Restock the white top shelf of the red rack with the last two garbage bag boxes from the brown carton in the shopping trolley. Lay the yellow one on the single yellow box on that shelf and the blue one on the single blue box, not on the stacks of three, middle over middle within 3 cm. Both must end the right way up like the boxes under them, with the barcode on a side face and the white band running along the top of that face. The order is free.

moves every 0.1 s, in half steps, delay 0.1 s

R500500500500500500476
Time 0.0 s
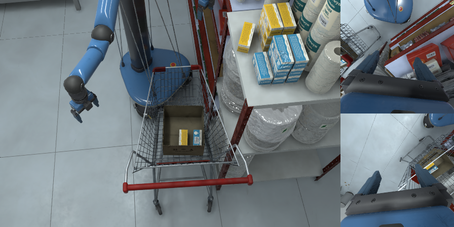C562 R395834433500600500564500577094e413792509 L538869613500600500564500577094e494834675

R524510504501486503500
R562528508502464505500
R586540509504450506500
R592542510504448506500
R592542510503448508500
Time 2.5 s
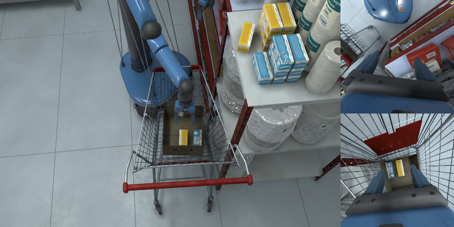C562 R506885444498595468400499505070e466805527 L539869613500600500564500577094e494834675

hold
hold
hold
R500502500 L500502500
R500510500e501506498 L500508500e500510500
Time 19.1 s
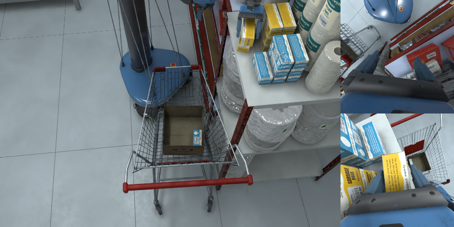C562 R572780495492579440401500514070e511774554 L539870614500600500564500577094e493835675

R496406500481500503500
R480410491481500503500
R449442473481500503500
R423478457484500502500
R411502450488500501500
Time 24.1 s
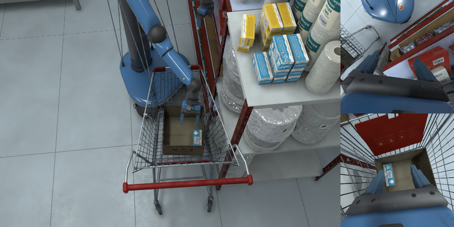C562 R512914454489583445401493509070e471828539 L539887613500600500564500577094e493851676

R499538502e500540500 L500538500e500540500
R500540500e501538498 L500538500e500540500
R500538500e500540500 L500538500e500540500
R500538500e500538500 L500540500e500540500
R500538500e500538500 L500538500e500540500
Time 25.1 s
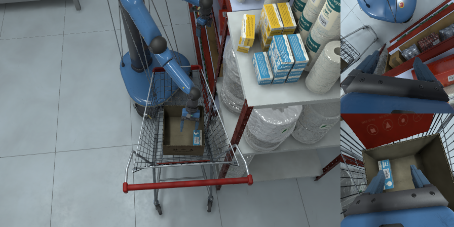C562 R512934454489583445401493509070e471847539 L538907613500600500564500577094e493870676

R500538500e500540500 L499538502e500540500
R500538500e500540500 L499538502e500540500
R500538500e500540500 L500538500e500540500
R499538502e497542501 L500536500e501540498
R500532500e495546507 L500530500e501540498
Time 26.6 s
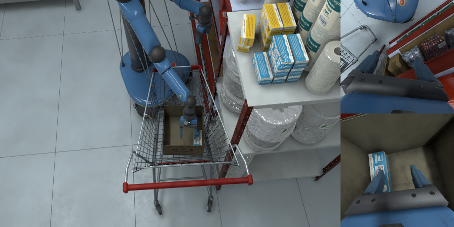C562 R512957454497582443400500505070e469866539 L538923613500600500564500577094e494887675

R492510503
R486508502
R479506504
R472506505502502505500
R467506505
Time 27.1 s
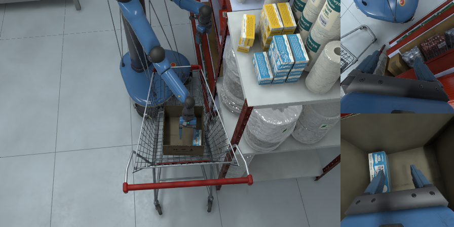C562 R511957454499582442400501504071e467868540 L539923614500600500564500577094e494887675

R466508507503504508500
R469510506506506511500
R472514505504504511500
R472516505503502508500
R469512506505504509500
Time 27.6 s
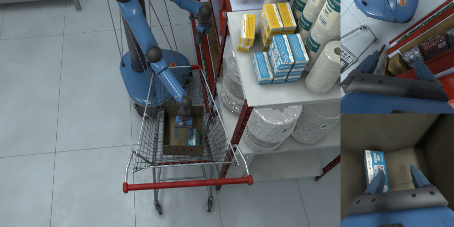C562 R503958455492583444400496507070e464870542 L538923614500600500564500577094e493887675

R471502507508508512500
R472486505510510517500
R474472504513510521500
R483452503518510523500
R497438501519510522500
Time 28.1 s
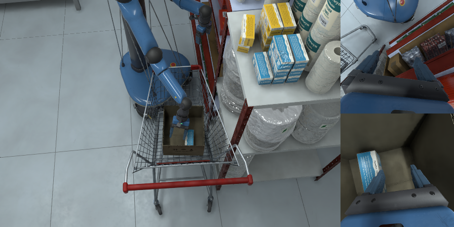C562 R495956456478585451402482513070e465869540 L538923613500600500564500577094e493887675

R523462497503502503500
R547500492487492485500
R559520491479488478500
R562518488477488477500
R559520489477486477500
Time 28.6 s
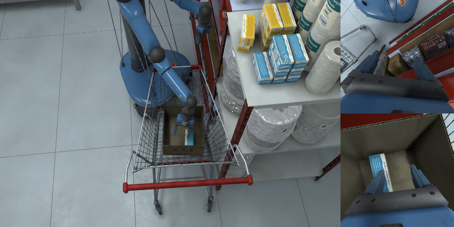C562 R503951454480584450402484512070e469866539 L538923613500600500564500577094e494887675

R557518490477486477500
R537510495487492485500
hold
hold
hold
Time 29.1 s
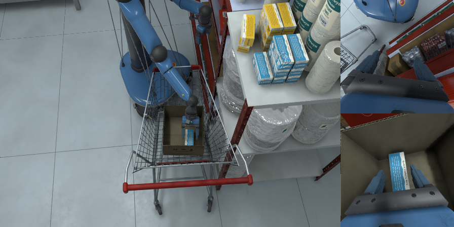C562 R515954453496578437400500505070e471865539 L538923613500600500564500577094e494887675

hold
hold
R498506499498502499500
R497510501
hold
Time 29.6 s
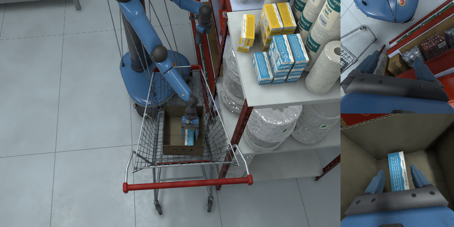C562 R514955453496577437400500506070e472864539 L538923613500600500564500577094e493887675

hold
R500500500
R500500500
hold
Re500502500
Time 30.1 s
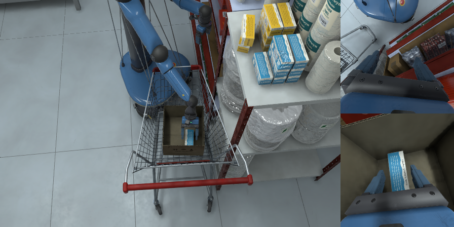C562 R514955453496577437400500506070e473863538 L538923613500600500564500577094e493887675

R499510502e500510500 L500510500e500512500
R499526502e501526498 L500526500e500528500
R500540500e509528491 L500540500e499538502
R501546498e518514479 L500544500e499540502
R501542498e509526489 L500542500e500540500
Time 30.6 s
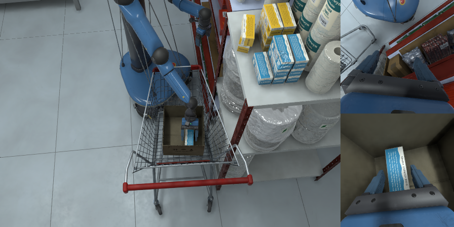C562 R514962453496577437400500506070e473867537 L538929613500600500564500577094e493892675

R500530500e486560516 L500530500e501538498
R500512500e484546517 Le501522498
Re496512505
hold
hold
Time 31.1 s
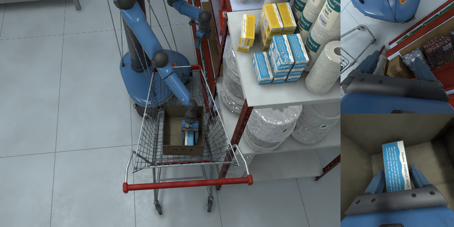C562 R514967453496577437400500506070e473875538 L538934613500600500564500577094e494899675

hold
R500500500500500500495
hold
hold
R499500502500500500495
hold
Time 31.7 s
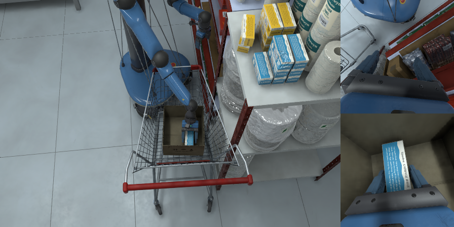C562 R514967453496577437400500506061e473875538 L538934613500600500564500577094e494899675

R500500500500500500495
hold
R500500500500500500495
hold
R500500500500500500495
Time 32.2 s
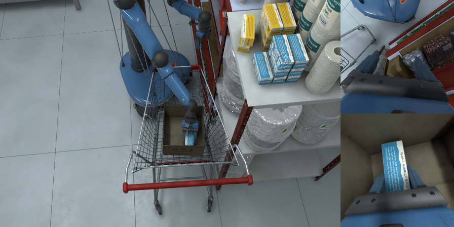C562 R514967453496577437400500506054e473875537 L538934613500600500564500577094e494899675

hold
hold
R500500500500500500505
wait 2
R500498500e497502503 L500498500
R500488500e497494503 L500490500e500490500
R500474500e499478502 L500476500e500476500
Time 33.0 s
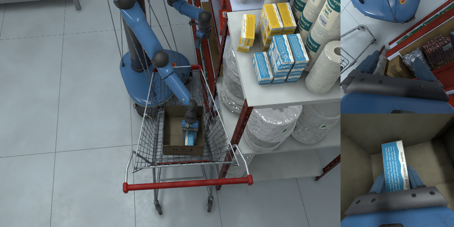C562 R514967453496577437400500506053e473875538 L538934613500600500564500577094e494899675

R499462502e500464500 L499464502e500464500
R499452502e491470509 L499454502e500458500
R499444502e484480517 L499446502e502458496
R499450502e491472511 L500452500e501460498
R500454500e496464505 L500456500e501460498
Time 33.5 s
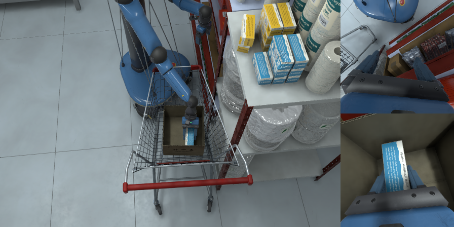C562 R514955453496578437400500506053e471868540 L538922614500600500564500577094e494890675

R501458498e501458498 L500460500e500460500
R500460500e501458498 L500460500e500460500
R500458500e499460502 L500460500e500460500
R500458500e501458498 L500462500e500460500
R499460502e501458498 L500462500e499458502
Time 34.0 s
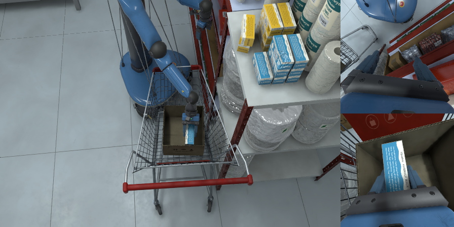C562 R514944453496577437400500506053e471857540 L539911613500600500564500577094e494879675

R500456500e497460501 L499458502e500458500
R500458500e500460500 L499458502e500458500
R500458500e500460500 L500460500e500460500
R500458500e499462502 L500460500e500460500
R499460502e500460500 L500460500e500460500
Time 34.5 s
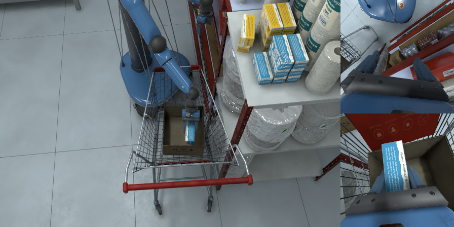C562 R514933453496577437400500506053e471846540 L539900613500600500564500577094e494868675

R499462502e502456496 L500462500e499460502
R500468500e510444487 L500470500e498458504
R500478500e514452484 L499480502e498470504
Re506476492
hold
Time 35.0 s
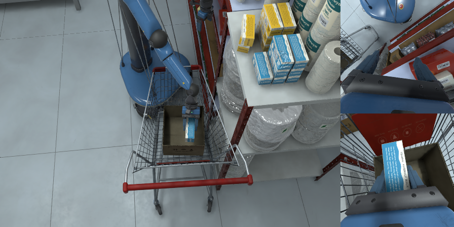C562 R514925453496577437400500506053e473833538 L539892614500600500564500577094e494857675

hold
hold
R500494500
R504476500
R508458501500498500500
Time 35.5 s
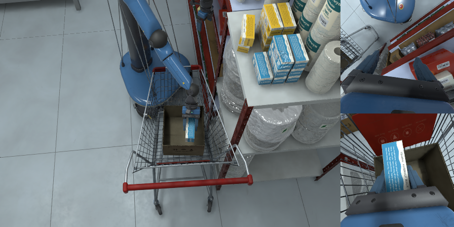C562 R514924453496578437400500506053e472833538 L539892614500600500564500577094e493857675

R512448503500496500500
R512446503500496500500
R514428502500494500500
R521408503500492500500
R523396502498492499500
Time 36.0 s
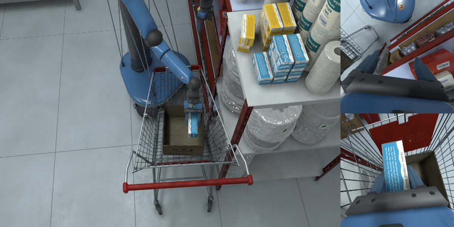C562 R518908453499578437400500502053e466841546 L539892614500600500564500577094e493857675

R523394502498494499500
R523394502500494500500
R523396502499492502500
R523396502499492502500
R523396502500492500500
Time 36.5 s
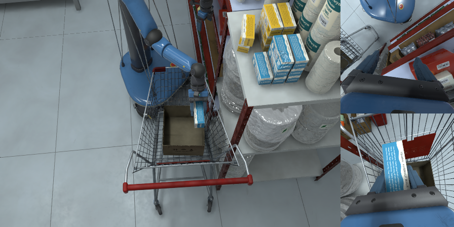C562 R524879454504578437400500494053e466842548 L539892614500600500564500577094e493857675

R523394502500494500500
R523394502500494500500
R523394502500492500500
R522396501500492500500
R523396503500494500500
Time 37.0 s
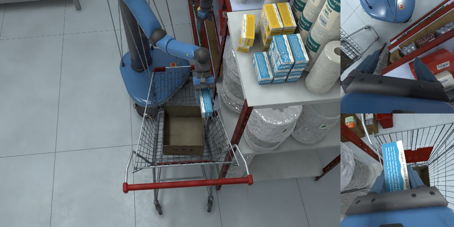C562 R530851455508578438401500487053e472837544 L539892614500600500564500577094e493857675

R523396503500494500500
R523396503500492500500
R523396503500492500500
R523394503500492500500
R523394503500492500500
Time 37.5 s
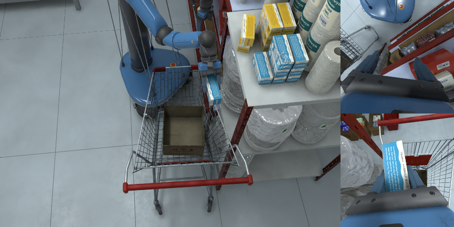C562 R537823456512578438402500480053e481826537 L539892614500600500564500577094e493857675

R523396503500492500500
R523396503498492499500
R523396503498494499500
R525396502500494500500
R535400505500492500500
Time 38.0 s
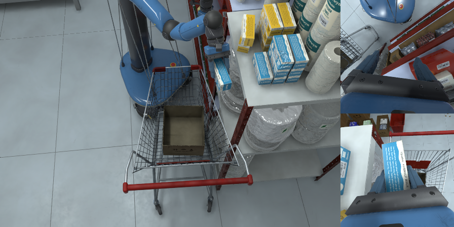C562 R543794457517578439404500473053e491808530 L539892614500600500564500577094e493857675

R545406507500492500500
R565428507
R582450508498498499500
R586470509 L500500500
R575482509
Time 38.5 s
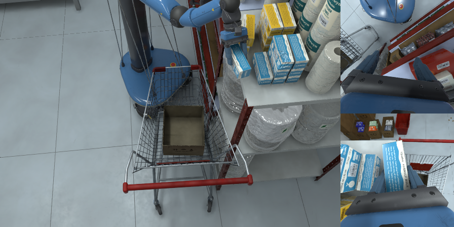C562 R560775459519578440405499469053e501785529 L538892614500600500564500577094e493857675

R543492506
R513498501
hold
R496500498
hold
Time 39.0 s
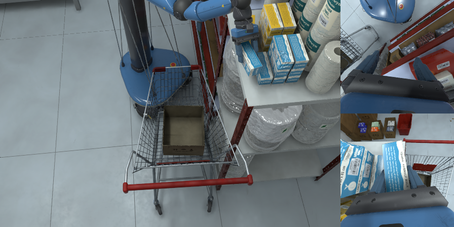C562 R568774459520578440405500469053e504776532 L538892613500600500564500577094e493857675

hold
R501498503
R501496503
hold
hold
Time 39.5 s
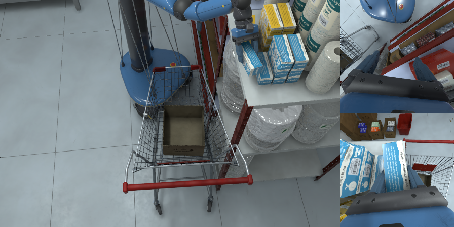C562 R568774460519578440405500469053e504776532 L539892614500600500564500577094e493857675

hold
hold
R531506503
R561512505
R564514509
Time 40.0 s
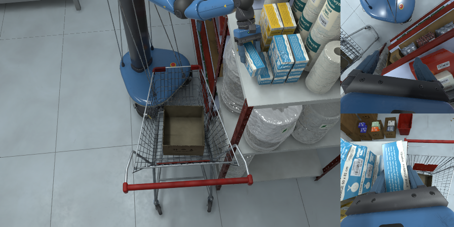C562 R572775460519578440405500469053e505774532 L538892613500600500564500577094e493857675

R551512509
R532514506
R518516504
R508516501
R504512500
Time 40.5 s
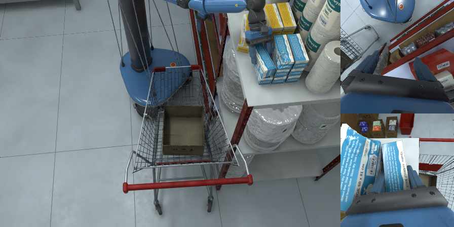C562 R583779461519578440405500469053e508763536 L539892614500600500564500577094e493857675

R502508501
hold
hold
R499502502502500501510
R500502500500500500507
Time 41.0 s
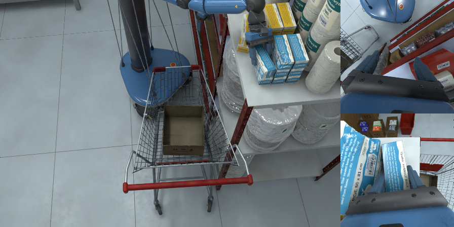C562 R583780461520577440405500469053e508763536 L538892613500600500564500577094e493857675

R500502500500500500500
hold
R502502501
hold
hold
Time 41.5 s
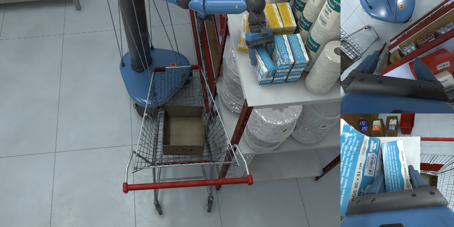C562 R583781461520578440405500469059e508763536 L539892613500600500564500577094e493857675

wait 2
R498498499
R497494501
R494472513
R490444526
R488422536
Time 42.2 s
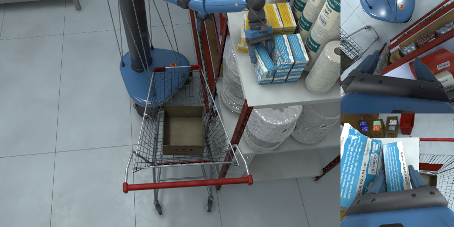C562 R582777463520578440405500469060e508763536 L539892613500600500564500577094e493857675

R482414540
R461420538
R440436528
R417462509
R409484499
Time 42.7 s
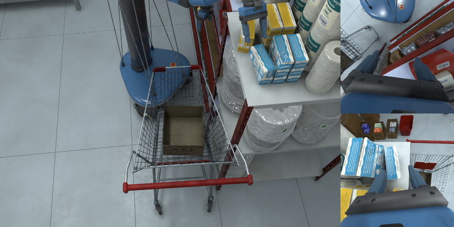C562 R572756472520577440405500469060e509764538 L539892614500600500564500577094e493857675

R441498496
R479500497
hold
hold
hold
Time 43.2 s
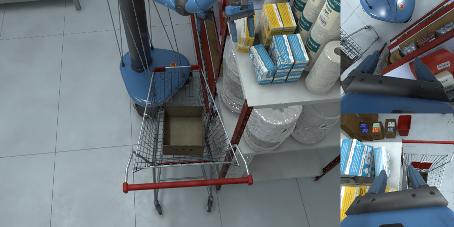C562 R561756471520578440405500469060e507771534 L538892613500600500564500577094e493857675

R498500499
R495500496
R495500496
hold
hold
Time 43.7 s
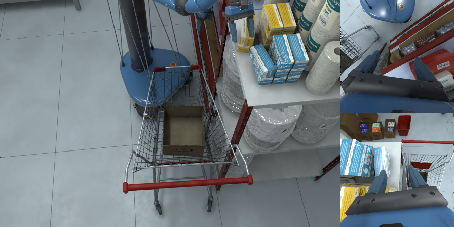C562 R561756471520578440405500469060e507771534 L538892613500600500564500577094e493857675

R499500502
hold
hold
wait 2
R500498500
hold
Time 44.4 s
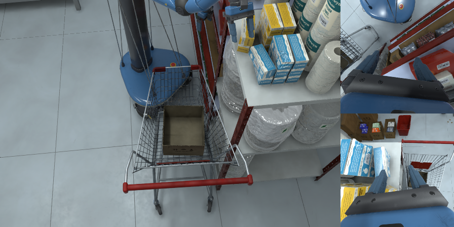C562 R561756471520578440405500469060e507772534 L538892613500600500564500577094e493857675

hold
hold
hold
hold
hold
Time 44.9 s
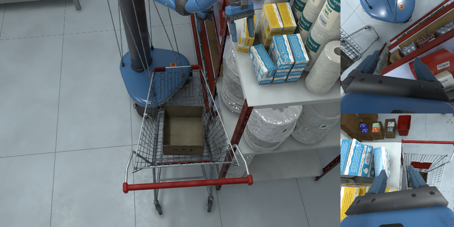C562 R561756471520578440405500469060e507771534 L538892613500600500564500577094e493857675

hold
hold
hold
hold
hold
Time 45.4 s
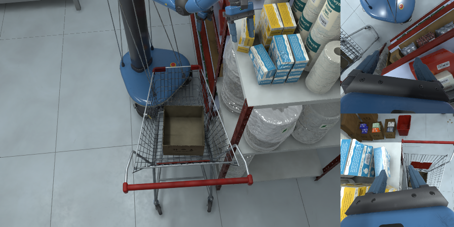C562 R561756471520578440405500469060e507771534 L538892613500600500564500577094e493857675

done
